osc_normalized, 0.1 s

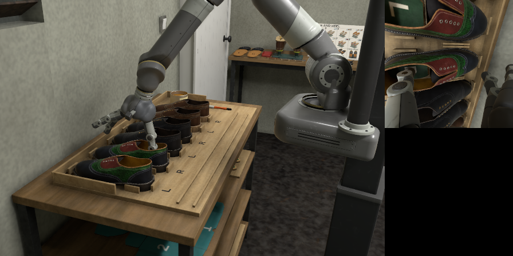R 634 249 104, 32 7 -95, 93 19 32, 152, tips 0 -93 176, 30 124 157, 0 90 178, -30 125 157. Base. Camera -135 1151 641, 46 -80 -39, -86 -50 2

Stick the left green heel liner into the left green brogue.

[-0.002, -0.005, 0.078, 0.000, 0.000, 0.000, -1.00, 0.000, 0.000, 0.000, 0.000, 0.000, 0.000, 0.000, 0.000, 0.000, 0.000, 0.000, 0.000, 0.000, 0.000, 0.000]
